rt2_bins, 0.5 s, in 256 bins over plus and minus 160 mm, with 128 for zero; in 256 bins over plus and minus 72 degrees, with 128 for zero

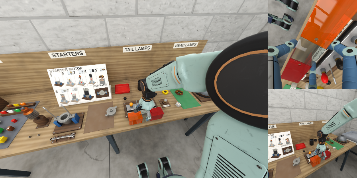R 367 45 74, -1 0 -100, 100 0 -1, 69, tips 0 -47 147, 34 21 146, -34 21 146. Base. Camera 62 192 615, 71 -16 -69, -22 -98 0

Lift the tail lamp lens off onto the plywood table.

0 128 128 109 128 128 128 132 128 117 129 129 134 128 127 134 128 128 128 128
